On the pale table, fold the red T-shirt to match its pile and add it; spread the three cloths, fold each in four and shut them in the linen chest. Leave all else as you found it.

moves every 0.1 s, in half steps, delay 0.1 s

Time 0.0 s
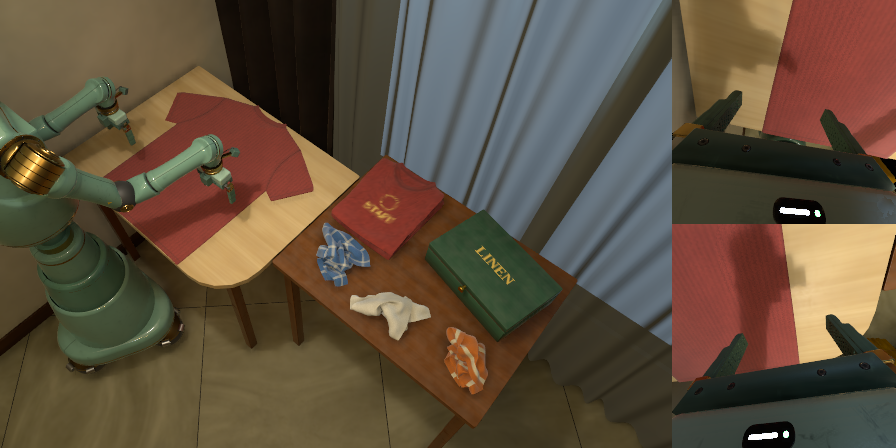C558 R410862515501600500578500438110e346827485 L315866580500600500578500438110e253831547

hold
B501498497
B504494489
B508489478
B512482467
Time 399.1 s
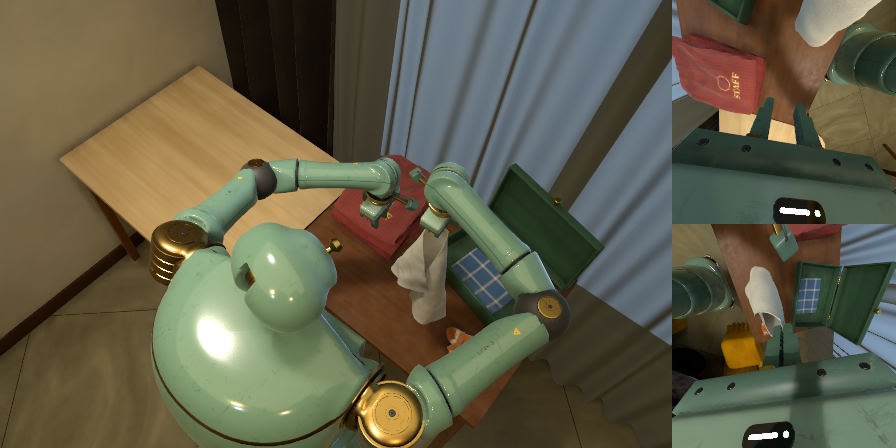C558 R564760416515597519561476576002e589713342 L533805450506600508438510422029e457751443

hold
hold
hold
hold
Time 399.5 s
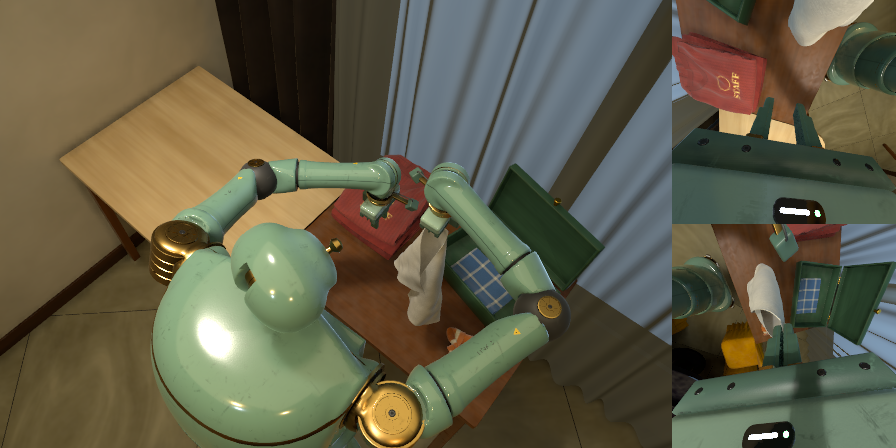C558 R564760416515597519561476576002e589713342 L533805450506600508438510422029e457751443

hold
hold
hold
hold
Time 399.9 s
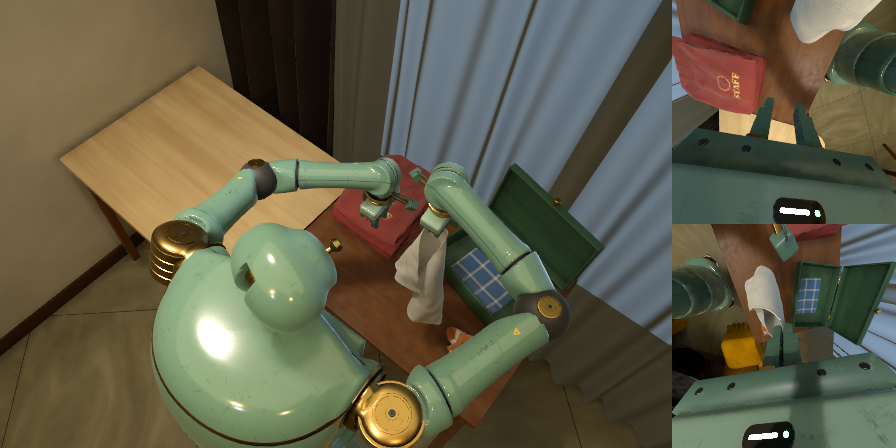C558 R564760416515597519561476576002e589713342 L533805450506600508438510422029e457751443

hold
hold
hold
hold
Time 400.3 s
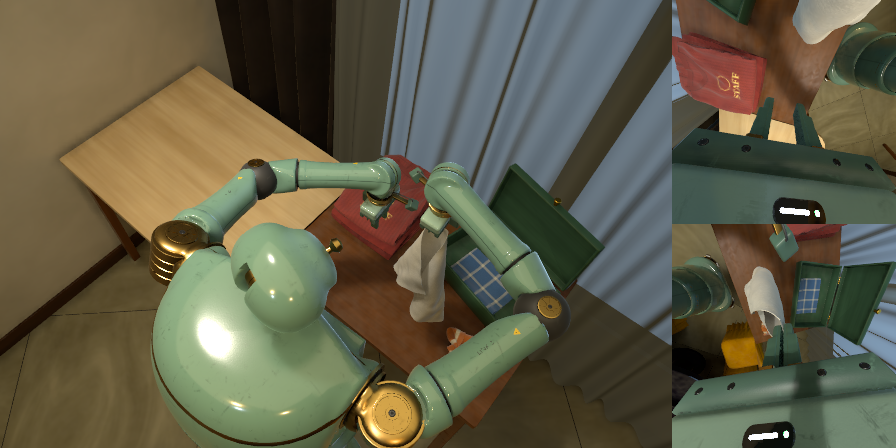C558 R564760416515597519561476576002e589713342 L533805450506600508438510422029e457751443

hold
hold
hold
hold
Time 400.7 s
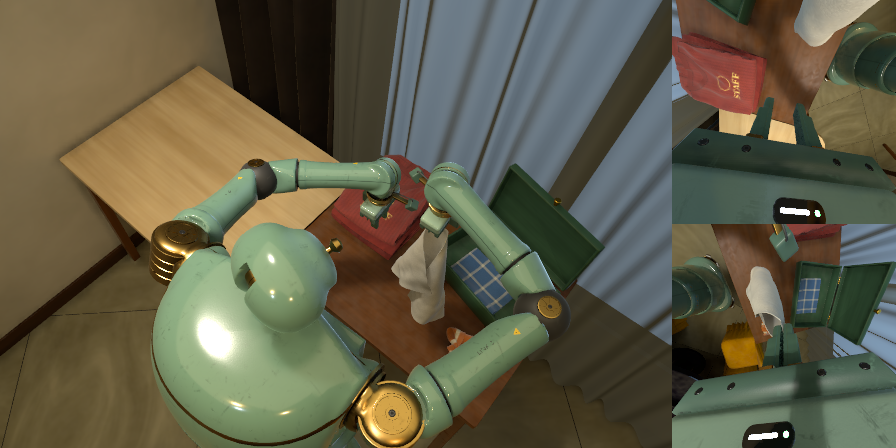C558 R564760416515597519561476576002e589713342 L533805450506600508438510422029e457751443

hold
hold
hold
hold
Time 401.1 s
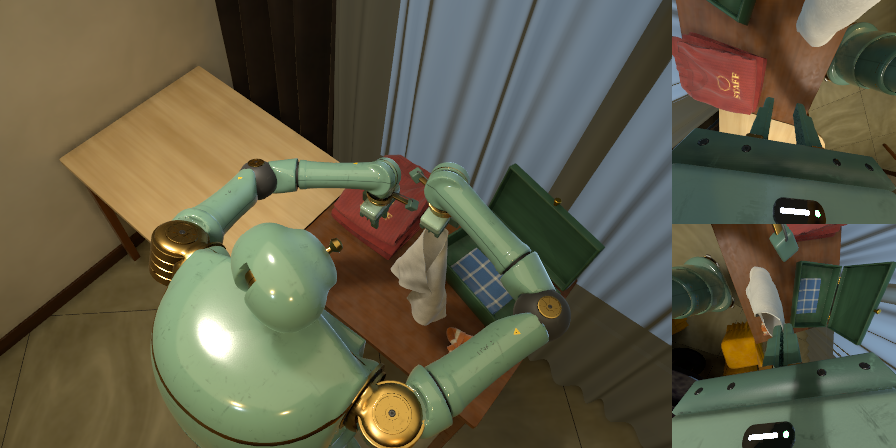C558 R564760416515597519561476576002e589713342 L533805450506600508438510422029e457751443

hold
hold
hold
hold
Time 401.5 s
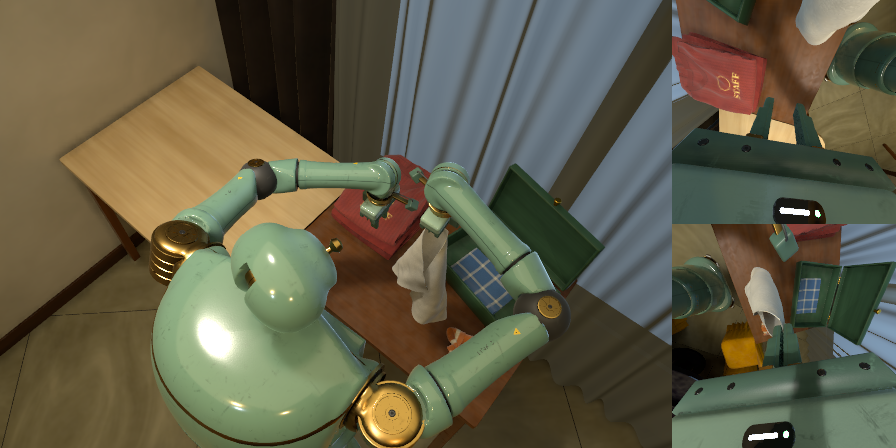C558 R564760416515597519561476576002e589713342 L533805450506600508438510422029e457751443

B499501500
B497505500
B495510499
B492515498
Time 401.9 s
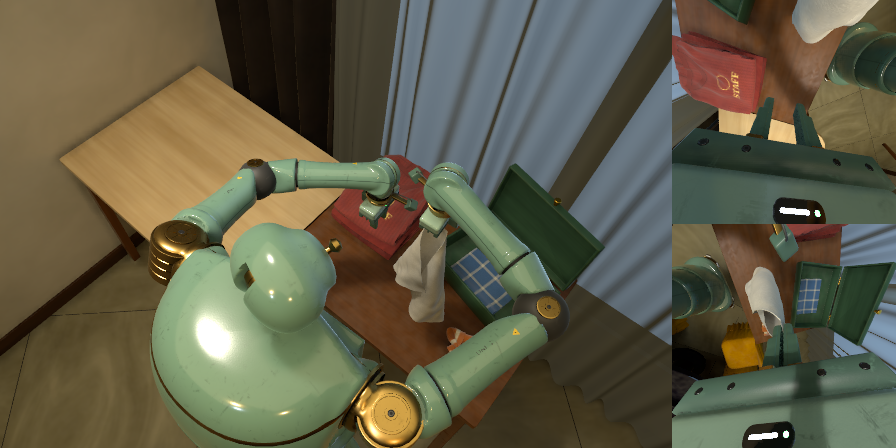C558 R562760416514597519561476576002e587713342 L531805450506600508438510422029e455751444

B489521498
B487525498
B486529497
B484533497
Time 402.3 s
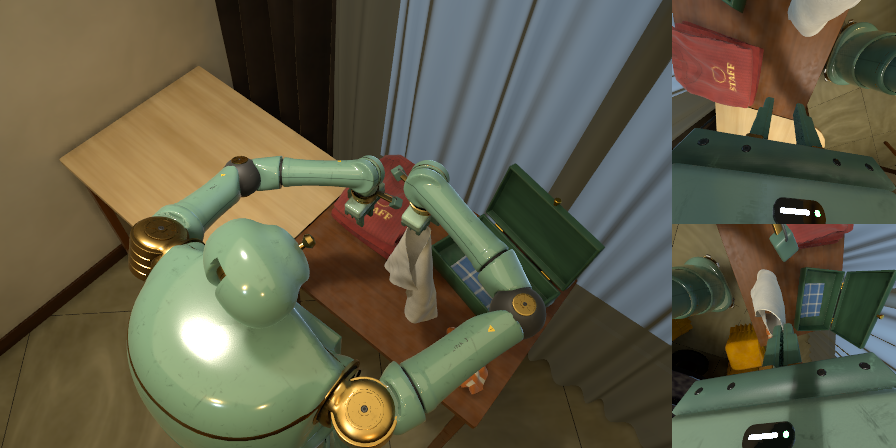C558 R552760418515597519561476575002e579713343 L522805452506600508437510423029e448751445

B482536497
B481539496
B479541496
B479542496
